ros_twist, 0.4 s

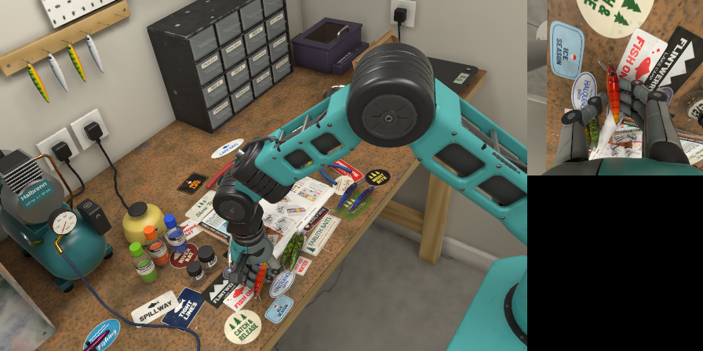R 493 221 15, -1 0 -100, 91 42 -1, 13, tips 0 -16 122, 19 12 123, 0 12 123, -19 12 123. Camera 67 565 744, 55 -52 -65, -76 -63 -14

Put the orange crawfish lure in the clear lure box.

twist: {linear: {x: 0.010, y: -0.039, z: 0.116}, angular: {x: 0.01, y: -0.01, z: -0.02}}
gripper: {position: 0.000}
thumb: {thumb_x: 0.000, thumb_y: 0.003, thumb_z: -0.003}
index: {index_x: 0.000, index_y: -0.004, index_z: -0.003}
middle: {middle_x: 0.000, middle_y: -0.003, middle_z: -0.003}
ring: {ring_x: 0.000, ring_y: -0.003, ring_z: -0.003}
